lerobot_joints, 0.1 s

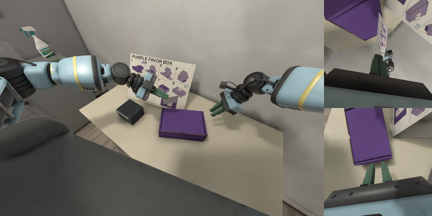R joints 124 23 -126 73 -38 55 102, 570 -102 140, -11 45 -89, 97 24 0, 19. L joints 113 58 -104 107 143 -31 78, 508 135 228, 18 -87 -47, 86 -9 51, 0. Torso joints 444. Base. Head 20 50. Camera 165 27 573, 60 22 -77, 34 -94 0
{"right_j1.pos": 124.2, "right_j2.pos": 23.2, "right_j3.pos": -126.2, "right_j4.pos": 73.3, "right_j5.pos": -38.3, "right_j6.pos": 54.7, "right_j7.pos": 101.8, "right_grip.pos": 17, "left_j1.pos": 112.8, "left_j2.pos": 58.5, "left_j3.pos": -103.8, "left_j4.pos": 106.9, "left_j5.pos": 143.0, "left_j6.pos": -31.2, "left_j7.pos": 78.0, "left_grip.pos": 0, "t1.pos": 444.3, "forward.pos": 0.0, "left.pos": 0.0, "turn_left.pos": 0.0, "pan.pos": 20.1, "tilt.pos": 49.9}

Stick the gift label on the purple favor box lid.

{"right_j1.pos": 124.6, "right_j2.pos": 23.4, "right_j3.pos": -126.1, "right_j4.pos": 73.5, "right_j5.pos": -38.3, "right_j6.pos": 54.8, "right_j7.pos": 101.9, "right_grip.pos": 17, "left_j1.pos": 106.4, "left_j2.pos": 51.4, "left_j3.pos": -99.8, "left_j4.pos": 106.1, "left_j5.pos": 139.4, "left_j6.pos": -18.1, "left_j7.pos": 92.9, "left_grip.pos": 0, "t1.pos": 443.0, "forward.pos": 0.0, "left.pos": -0.1, "turn_left.pos": 0.0, "pan.pos": 20.1, "tilt.pos": 49.9}
